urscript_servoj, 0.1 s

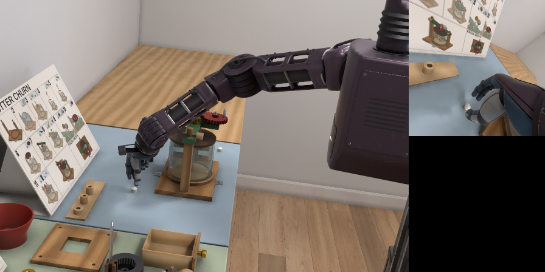R joints 74 25 -116 60 51 -62 112, 606 -227 43, 0 0 -100, 62 -78 0, 26, tips 13 20 104, 20 59 106, 5 59 105, -8 34 56, -18 33 50. Torso joints 811. Base. Camera 157 967 710, 20 -90 -38, -96 -26 10
servoj([1.2955, 0.4282, -2.0219, 1.0454, 0.8821, -1.0835, 1.9630])
rq_move(172)
set_thumb([0.013, 0.020, 0.104])
set_index([0.020, 0.059, 0.106])
set_middle([0.005, 0.059, 0.105])
set_ring([-0.008, 0.034, 0.056])
set_little([-0.018, 0.033, 0.050])
set_torso([0.811])
set_base([0.000, 0.000, 0.0000])

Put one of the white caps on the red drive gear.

servoj([1.2893, 0.4239, -2.0212, 1.0346, 0.8815, -1.0779, 1.9610])
set_index([0.020, 0.058, 0.106])
set_base([0.000, 0.000, -0.0002])
